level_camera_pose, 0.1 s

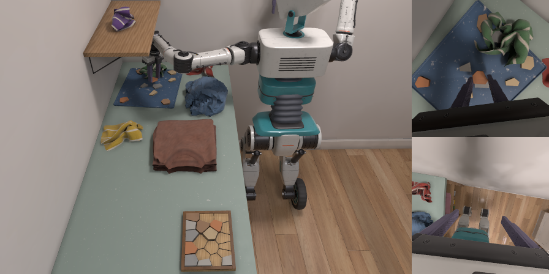R 439 686 1800, 0 100 0, 100 0 4, 128. L -294 1001 1621, -12 99 10, 68 1 73, 43. Base. Camera 1060, 0 67 74, 100 0 0
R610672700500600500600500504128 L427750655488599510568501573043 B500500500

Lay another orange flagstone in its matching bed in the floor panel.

L440751653493599513587500549033
